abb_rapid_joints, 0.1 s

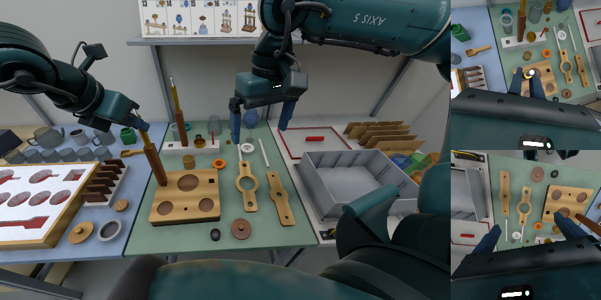R joints 127 57 -102 120 -63 97 -117, 353 -222 1056, 0 0 -100, 0 100 0, 110. L joints 116 34 -101 108 -87 55 32, 494 21 1047, 41 -42 -81, -71 -70 0, 15. Torso joints 337. Base. Head -23 42. Camera 106 -33 1271, 68 -29 -67, -39 -92 0
T_ROB_R: MoveAbsJ [126.5,57.0,-101.6,120.3,-63.4,96.8,-117.1], vmax, fine, tool0;
T_ROB_R: g_MoveTo 110.0;
T_ROB_L: MoveAbsJ [115.5,34.0,-101.2,107.8,-87.1,55.3,32.1], vmax, fine, tool0;
T_ROB_L: g_MoveTo 15.3;
Set_torso [336.8];
Set_base [0.0,0.0,0.0];
Set_head [-23.2,42.2];

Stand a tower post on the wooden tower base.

T_ROB_L: MoveAbsJ [116.1,33.8,-102.7,108.0,-86.9,54.1,32.3], vmax, fine, tool0;
T_ROB_L: g_MoveTo 0.0;
Set_base [-0.1,0.1,0.0];
